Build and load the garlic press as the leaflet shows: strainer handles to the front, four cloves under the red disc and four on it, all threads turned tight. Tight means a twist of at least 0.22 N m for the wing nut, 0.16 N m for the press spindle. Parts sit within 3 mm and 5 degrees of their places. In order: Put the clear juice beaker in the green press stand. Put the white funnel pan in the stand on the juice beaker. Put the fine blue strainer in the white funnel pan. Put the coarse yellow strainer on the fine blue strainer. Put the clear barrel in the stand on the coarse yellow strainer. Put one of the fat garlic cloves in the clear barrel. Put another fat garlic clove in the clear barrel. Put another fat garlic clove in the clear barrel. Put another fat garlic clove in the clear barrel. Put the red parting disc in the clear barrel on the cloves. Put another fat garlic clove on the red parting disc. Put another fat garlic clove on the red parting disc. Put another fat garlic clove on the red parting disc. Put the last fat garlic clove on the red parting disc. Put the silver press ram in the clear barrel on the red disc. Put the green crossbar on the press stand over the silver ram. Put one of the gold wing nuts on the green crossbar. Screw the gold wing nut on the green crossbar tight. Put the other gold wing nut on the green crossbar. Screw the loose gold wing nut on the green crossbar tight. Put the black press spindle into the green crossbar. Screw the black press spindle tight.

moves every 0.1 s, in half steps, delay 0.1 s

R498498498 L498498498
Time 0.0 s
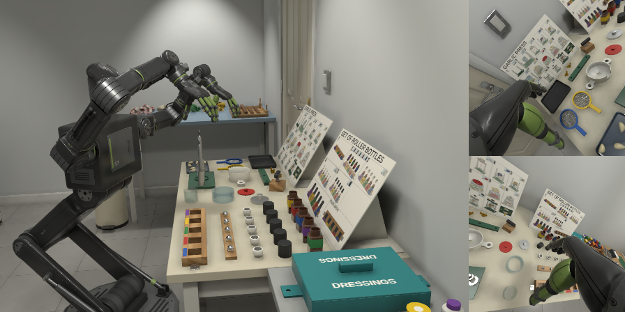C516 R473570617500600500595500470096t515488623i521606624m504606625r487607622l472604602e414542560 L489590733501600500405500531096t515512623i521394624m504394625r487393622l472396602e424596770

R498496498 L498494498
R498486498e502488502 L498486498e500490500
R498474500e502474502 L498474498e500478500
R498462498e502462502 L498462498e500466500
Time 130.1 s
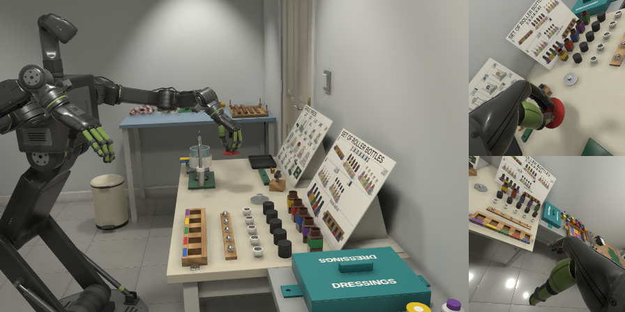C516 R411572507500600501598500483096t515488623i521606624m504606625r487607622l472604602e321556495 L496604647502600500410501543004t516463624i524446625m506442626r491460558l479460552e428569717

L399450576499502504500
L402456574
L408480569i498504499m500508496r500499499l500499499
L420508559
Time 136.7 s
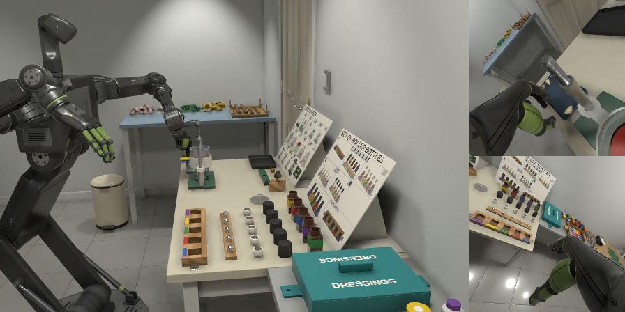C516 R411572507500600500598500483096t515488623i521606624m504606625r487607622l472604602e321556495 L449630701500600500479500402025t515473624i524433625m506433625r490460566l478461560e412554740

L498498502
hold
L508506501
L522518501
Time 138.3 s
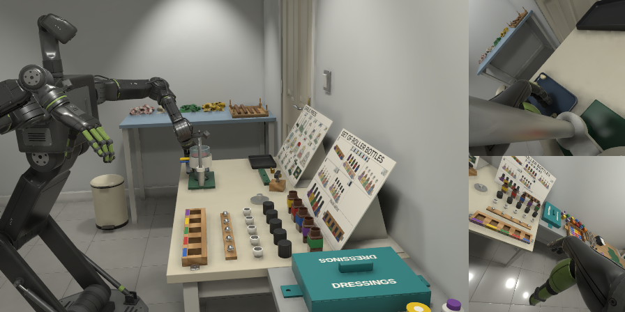C516 R411572507500600500598500483096t515488623i521606624m504606625r487607622l472604602e321556495 L457642705500600500480500402025t515473624i524433625m506433625r490460566l478461560e415558737

Li500505500m500505500
Li500505500m500505500
Li500505500m500505500
Li500505500m500505500
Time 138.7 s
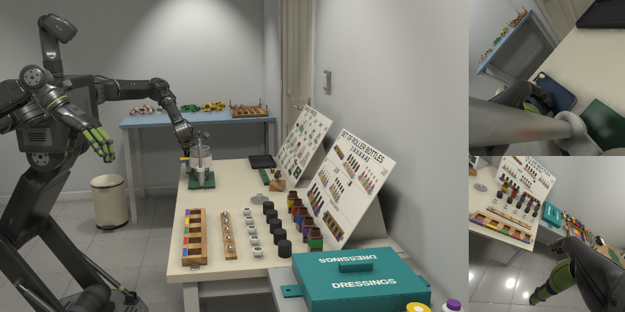C516 R411572507500600500598500483096t515488623i521606624m504606625r487607622l472604602e321556495 L457643705500600500480500402021t515474624i524439625m506439625r490460566l478461560e415559737

Li500505500m500505500
Li500505500m500505500
Li500506500m500505500
Lt500498500i499501499m500501499
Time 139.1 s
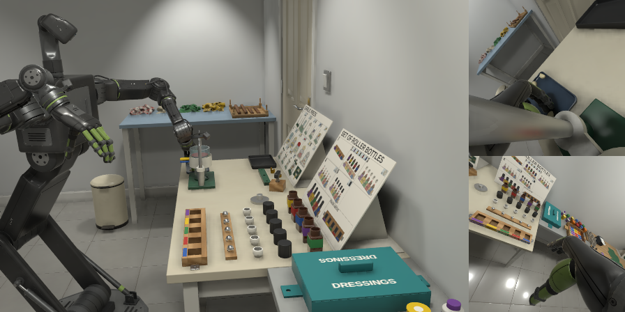C516 R411572507500600500598500483096t515488623i521606624m504606625r487607622l472604602e321556495 L457643705500600500480500402014t515474624i524445626m507445625r490460566l478461560e415559737

Lt500492499i499503498m500502498r500500498l501499499
Lt501487498i499504498m499504498r500500497l501499497
Lt501488498
Li499504499m499506498r500500497l501500497
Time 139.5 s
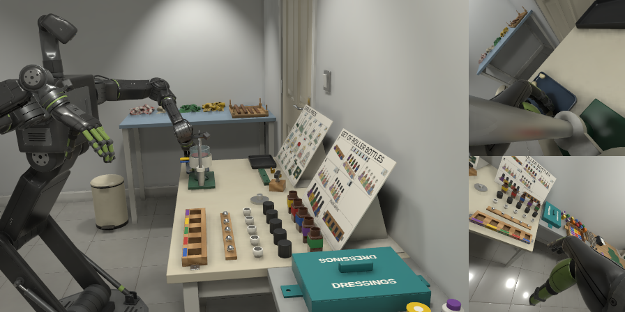C516 R411572507500600500598500483096t515488623i521606624m504606625r487607622l472604602e321556495 L457643705500600500480500402006t515469624i523450624m506447624r490460565l479461558e415559737

Lm500508496r500500497
Lt499494498i499503500m500509496l500500498
Lt499493498r500500497l500500498
Lm499509496l500500498
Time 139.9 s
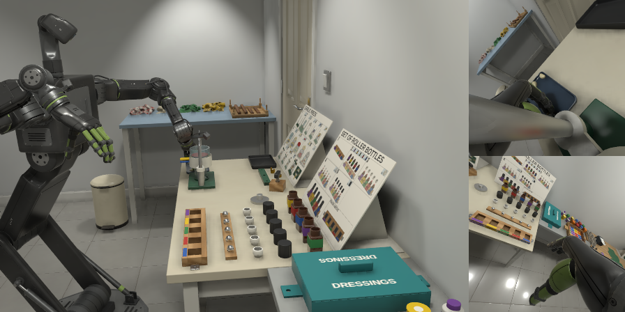C516 R411572507500600500598500483096t515488623i521606624m504606625r487607622l472604602e321556495 L457643705500600500480500402002t516467624i522454624m507447625r490460561l479461555e415559737

Lt499495499i500500499m499505498r500500499l500500499
Lt500499500i500499500m500500499r500500501l500500501
Lt500502500i501496501m500497500
Lt500503500i501495501m500495500
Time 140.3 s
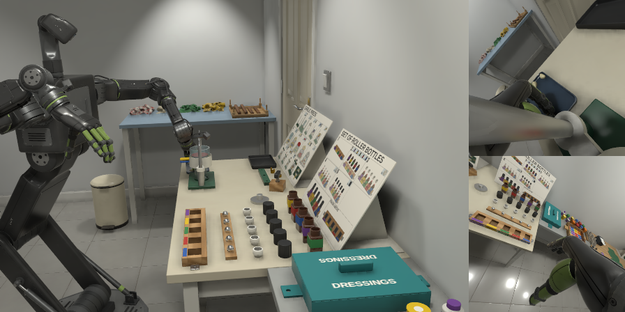C516 R411572507500600500598500483096t515488623i521606624m504606625r487607622l472604602e321556495 L457643705500600500480500402002t516468624i522454623m506448625r491460560l479460554e415559737

Lt500509500i502485501m500486500r500500502l500500502
Lt500509500i501482501m500487500
Lt499504500m500491500r500500502l500500503
Lt499499500r500500502l501501502
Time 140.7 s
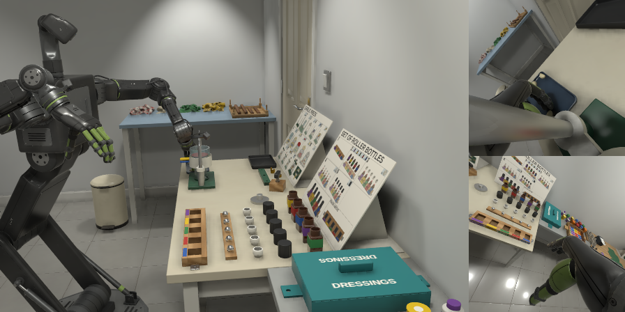C516 R411572507500600500598500483096t515488623i521606624m504606625r487607622l472604602e321556495 L457643705500600500480500402022t516475624i524441625m506435625r491460562l478461556e415559737

L500486500t499498501l500500502
L500458500t500498500i500499500r500500502l500500502
L499428506500508500500r500500502e481464521
L499408520500524500500t500499500
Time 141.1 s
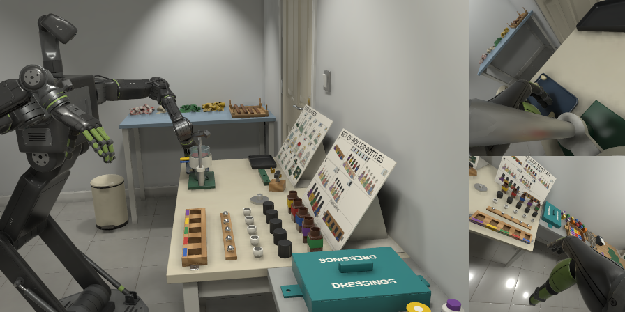C516 R411572507500600500598500483096t515488623i521606624m504606625r487607622l472604602e321556495 L457639705500600500480500402026t515474624i524434625m506433625r491460564l478461559e414558737

L498412538500544500500m500501500
L497440556498564500500
L500466567498578500500
L500484569498582500500
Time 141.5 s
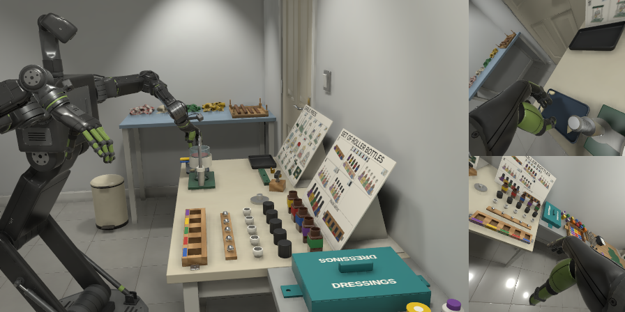C516 R411572507500600501598500483096t515488623i521606624m504606625r487607622l472604602e321555495 L457622713500600500451500413025t515473624i524433625m506433625r491460566l478461560e399551749

L500490569498582498500
L502492569498582498500
L502502567500580498500
L500526563501574496500
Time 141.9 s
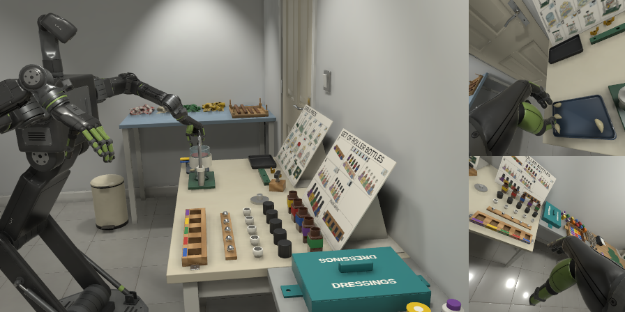C516 R411572507500600500598500483096t515488623i521606624m504606625r487607622l472604602e321555495 L457620727499600499410499457025t515473624i524433625m506434625r491460566l478461560e372554758

L500544553499556496500
L501552531498530498500
L500544512500510498500
L500522502
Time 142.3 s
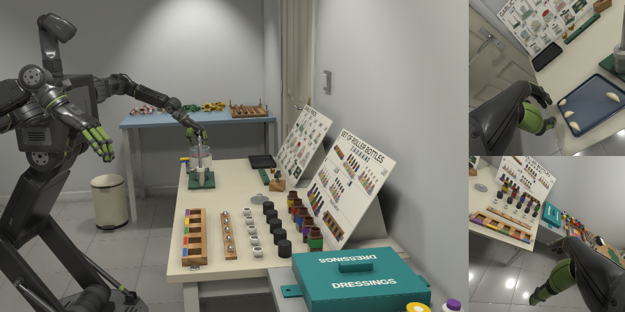C516 R411572507500600500598500483096t515488623i521606624m504606625r487607622l472604602e321555495 L457628737500600500400500497025t515473624i524433625m506434625r491460566l478461560e364554759

L498504500500500500500
L500498498
hold
L498502498500508500500
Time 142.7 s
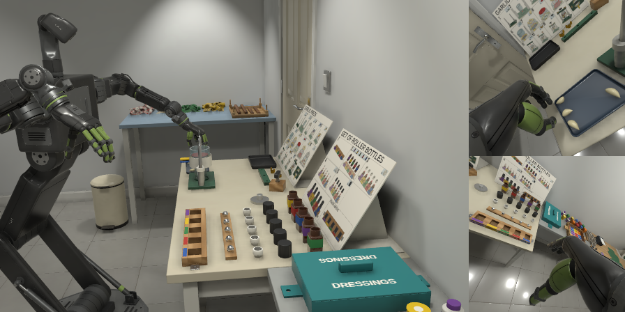C516 R411572507500600500598500483096t515488623i521606624m504606625r487607622l472604602e321555495 L458631738500600500400500498025t515473624i524433625m506434625r491460566l478461560e365554759

L493506493500528500500
L489508490500544500500
L485510490500552500500e496502499
L486512488500556498500e502504500
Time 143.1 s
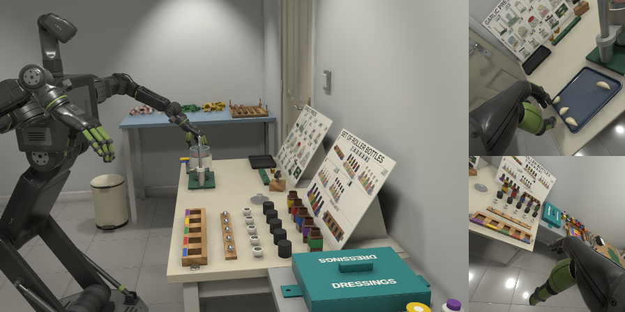C516 R411572507500600500598500483096t515488623i521606624m504606625r487607622l472604602e321555495 L456633736500600500401500517025t515473624i524433625m506434625r491460566l478461560e365553759

L486512486502560498500e510506498
L484514483502560500500
L486514484500560500500
L486516484500560500500
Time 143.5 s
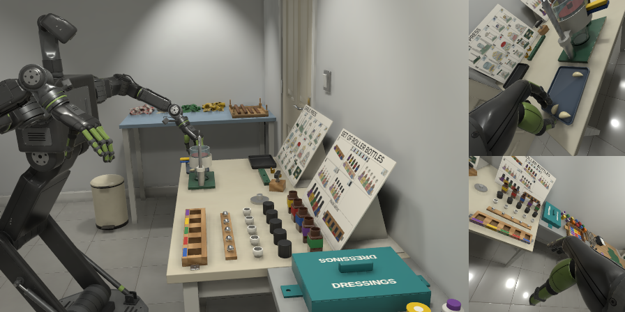C516 R411572507500600500598500483096t515488623i521606624m504606625r487607622l472604602e321555495 L453636733500600501418500557025t515473624i524433625m506434625r491460566l478461560e367555759

L490522486500546500500
L493530493500526500500
L499524494
L506510487500504500500
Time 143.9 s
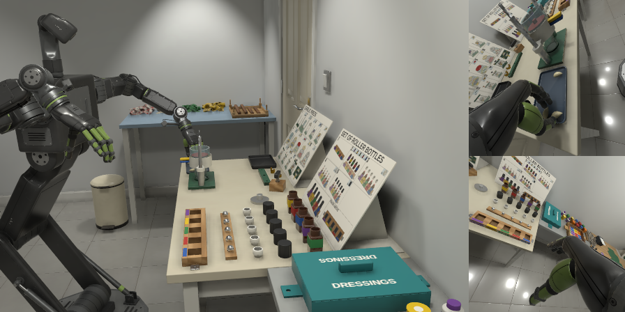C516 R411572507500600500598500483096t515488623i521606624m504606625r487607622l472604602e321555495 L451641730500600500441500581025t515473624i524433625m506434625r491460566l478461560e374555758

L506502489
L503504496
L500506502
L498508500t500498500i500501500m500502500
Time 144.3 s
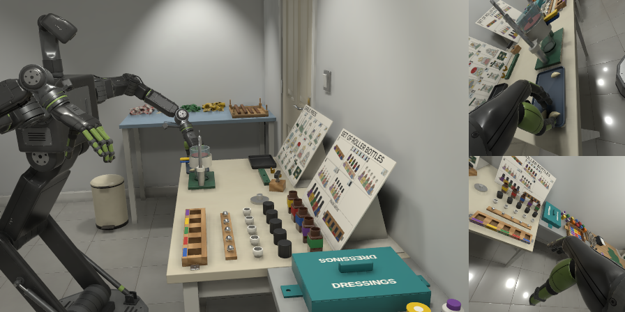C516 R411572507500600500598500483096t515488623i521606624m504606625r487607622l472604602e321555495 L452643728500600500443500582025t515473624i524433625m506434625r491460566l478461560e377555757

L498506500t500495500i500504500m500505500
hold
L500500500t500496500i500504500m500505500
Lt500496500i500504500m500505500
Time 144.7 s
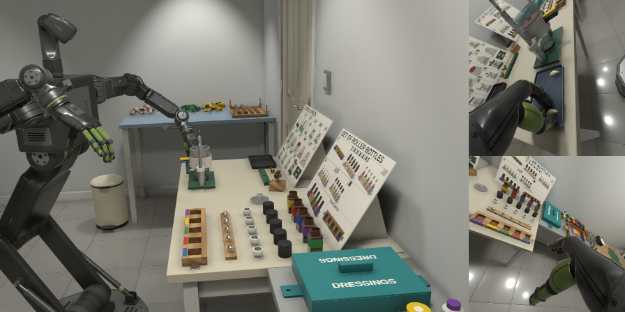C516 R411572507500600500598500483096t515488623i521606624m504606625r487607622l472604602e321555495 L452644729500600500443500582018t515470624i524436625m506438625r491460566l478461560e378555757

Lt500496500i500504500m500505500
Lt500495500i500504500m500505500
Lt500495500i500504500m500505500
Lt500499499i500505500m500500499
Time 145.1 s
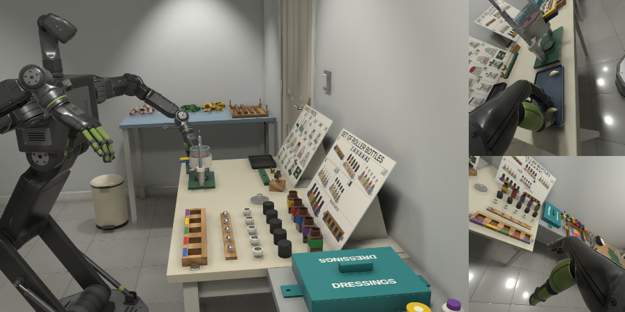C516 R411572507500600500598500483096t515488623i521606624m504606625r487607622l472604602e321555495 L452644729500600500443500582010t515467625i524441625m506443626r491460566l478461560e378555757

Li500503500m500499499
Lt500493498i500501499m500504498
Lt501487497i499502498m500506498r499499498l501500498
Lt501485496i499504498m499507498r500500497
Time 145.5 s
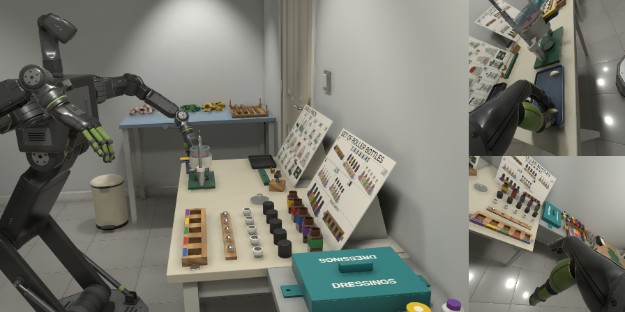C516 R411572507500600500598500483096t515488623i521606624m504606625r487607622l472604602e321555495 L452644728500600500443500582009t515467624i524443626m506443625r491460566l478461560e378555757

Lt501487497m499506498l501500497
Lt501487496i499506498m499507497r500500497
Lr500500497l501500497
hold
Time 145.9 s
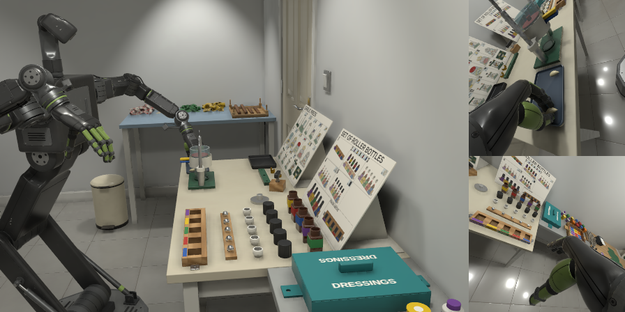C516 R411572507500600500598500483096t515488623i521606624m504606625r487607622l472604602e321555495 L452644729500600500443500582007t515465625i524443625m506444626r491460562l479461557e378555757

L500480498r500500497l500500498
L500450498l500500498
L501418496
L501396496498500500500m500507497r499499498l500499498
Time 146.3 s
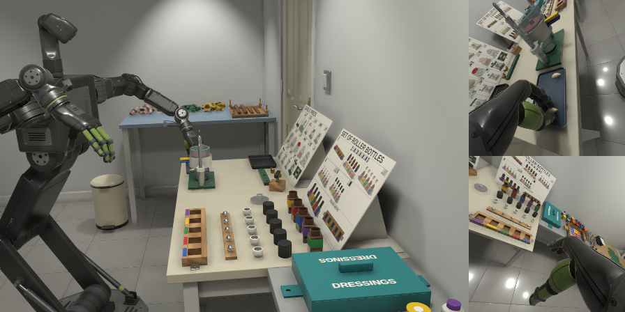C516 R411572507500600500598500483096t515488623i521606624m504606625r487607622l472604602e321555495 L452639728500600500443500582006t515465625i524443625m506444625r491460559l479461554e375554758

L503388494498498500500
L504388488498494502500
L510390471498486502500
L517396454500476502500t501488496r500499499l500499499
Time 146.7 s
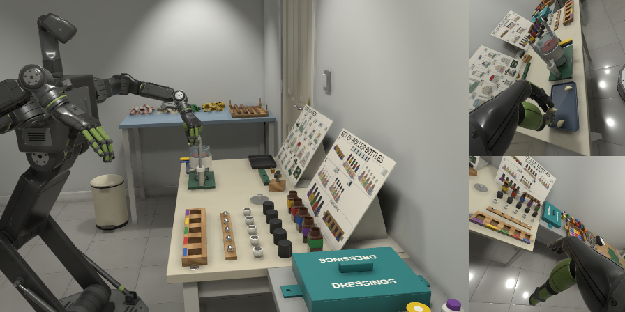C516 R411572507500600500598500483096t515488623i521606624m504606625r487607622l472604602e321555495 L452616727501600500441501581006t515465625i524443625m506444626r490459557l479460552e367554759

L527406431500464502500
L532418410498452502500
L536434396498444502500r500498499
L537448392500442502500
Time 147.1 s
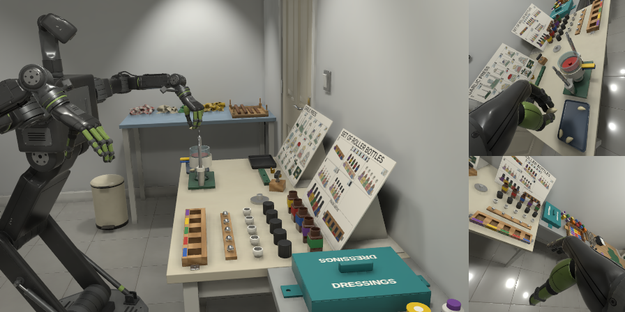C516 R411572507500600500598500483096t515488623i521606624m504606625r487607622l472604602e321555495 L457596714500600500422500563007t515465625i524443625m506444626r490458556l478459551e369553759

L539456391500440502500
L539458391500438500500e616468459
L539472391500438500500e626458442
L536498396500440500500e627464426
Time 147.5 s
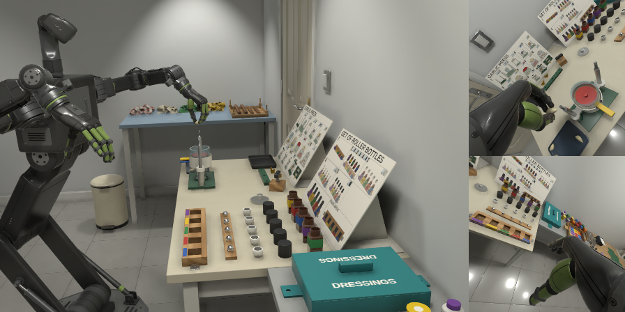C516 R411572507500600500598500483096t515488623i521606624m504606625r487607622l472604602e321555495 L465586691500600500403500522007t515465625i524443625m506444626r490457556l478459551e390548753

L529534413500450500500
L519566444500466500500
L508578473500482500500
L499568492498492500500
